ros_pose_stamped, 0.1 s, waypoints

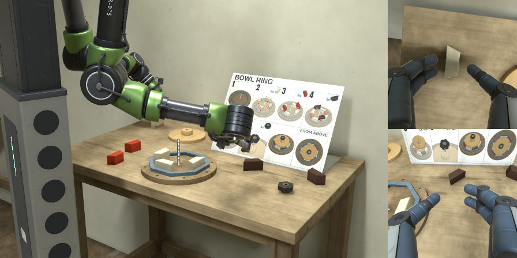R 403 -220 131, 71 41 -57, 51 -86 0, 38, tips 0 -28 145, 12 27 146, -12 27 146. L 505 420 63, 31 19 -93, 40 -92 -6, 46, tips 0 32 146, 12 -31 147, -12 -31 147. Base. Camera -436 -1231 600, 54 79 -31, 83 -56 0
right_pose: {position: {x: 0.4031, y: -0.2203, z: 0.1312}, orientation: {x: -0.856, y: -0.232, z: -0.445, w: 0.122}}
right_gripper: {position: 0.0378}
right_thumb: {thumb_x: 0.0000, thumb_y: -0.0284, thumb_z: 0.1454}
right_index: {index_x: 0.0115, index_y: 0.0265, index_z: 0.1461}
right_middle: {middle_x: -0.0115, middle_y: 0.0266, middle_z: 0.1461}
left_pose: {position: {x: 0.5047, y: 0.4202, z: 0.0635}, orientation: {x: -0.964, y: -0.195, z: -0.172, w: 0.063}}
left_gripper: {position: 0.0465}
left_thumb: {thumb_x: 0.0000, thumb_y: 0.0325, thumb_z: 0.1457}
left_index: {index_x: 0.0115, index_y: -0.0312, index_z: 0.1466}
left_middle: {middle_x: -0.0115, middle_y: -0.0311, middle_z: 0.1467}
base: {forward: 0.0000, left: 0.0000, turn_left: 0.000}

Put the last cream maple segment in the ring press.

right_pose: {position: {x: 0.4030, y: -0.2198, z: 0.1314}, orientation: {x: -0.855, y: -0.234, z: -0.446, w: 0.122}}
right_gripper: {position: 0.0374}
right_thumb: {thumb_x: 0.0000, thumb_y: -0.0280, thumb_z: 0.1455}
right_index: {index_x: 0.0115, index_y: 0.0266, index_z: 0.1460}
left_pose: {position: {x: 0.5082, y: 0.4204, z: 0.0435}, orientation: {x: -0.963, y: -0.196, z: -0.174, w: 0.065}}
left_gripper: {position: 0.0468}
left_thumb: {thumb_x: 0.0000, thumb_y: 0.0327, thumb_z: 0.1457}
left_index: {index_x: 0.0115, index_y: -0.0313, index_z: 0.1465}
left_middle: {middle_x: -0.0115, middle_y: -0.0312, middle_z: 0.1467}
base: {forward: -0.0001, left: -0.0004, turn_left: 0.000}
